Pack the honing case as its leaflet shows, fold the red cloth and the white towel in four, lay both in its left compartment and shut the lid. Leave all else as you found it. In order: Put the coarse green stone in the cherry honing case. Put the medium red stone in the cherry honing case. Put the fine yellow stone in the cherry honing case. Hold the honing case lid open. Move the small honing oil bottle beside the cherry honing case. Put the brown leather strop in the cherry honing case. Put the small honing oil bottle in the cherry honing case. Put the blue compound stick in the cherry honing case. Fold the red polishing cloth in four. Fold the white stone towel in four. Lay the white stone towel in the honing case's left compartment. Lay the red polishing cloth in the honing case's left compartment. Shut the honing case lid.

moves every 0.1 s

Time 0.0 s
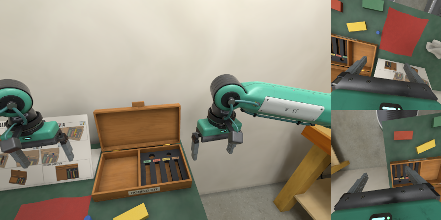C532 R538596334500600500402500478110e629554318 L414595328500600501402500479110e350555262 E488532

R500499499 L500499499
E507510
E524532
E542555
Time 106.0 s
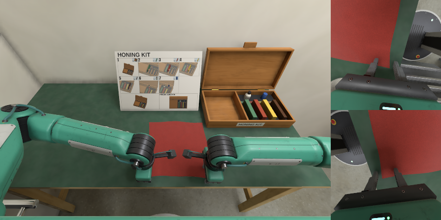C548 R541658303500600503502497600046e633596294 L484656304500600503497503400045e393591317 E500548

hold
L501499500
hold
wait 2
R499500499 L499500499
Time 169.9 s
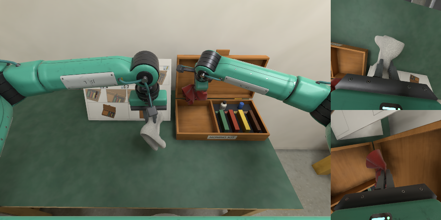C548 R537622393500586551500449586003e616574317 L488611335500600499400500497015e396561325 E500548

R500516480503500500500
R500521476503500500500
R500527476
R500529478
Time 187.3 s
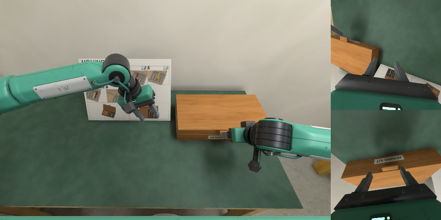C548 R570628331500586552400501499082e656570269 L487612340535594500406535500049e379569314 E500548

R531460489483501500500
R530461490482500500500
R524469493485500501500
R516479495490500501500
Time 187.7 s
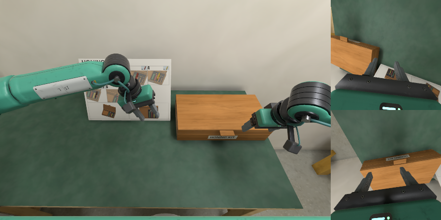C548 R582613327500595530400500500082e660561260 L487612340535594500406535500049e379569314 E500548

R508489497495500500500
hold
R500499499
hold
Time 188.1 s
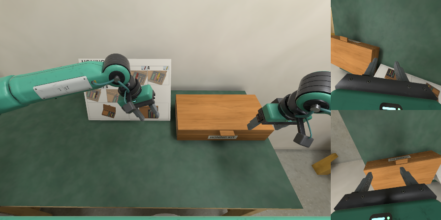C548 R584611327500597526400500500082e660560258 L487612340535594500406535500049e379569314 E500548

hold
hold
hold
hold
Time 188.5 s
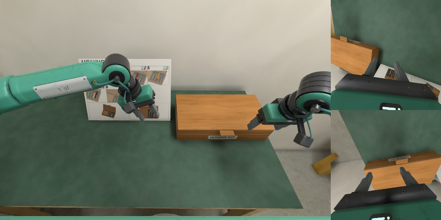C548 R585611327500597526400500500082e660560258 L487612340535594500406535500049e379569314 E500548

hold
hold
hold
hold
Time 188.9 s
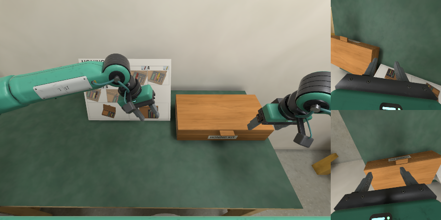C548 R585611327500597526400500500082e660560258 L487612340535594500406535500049e379569314 E500548

done
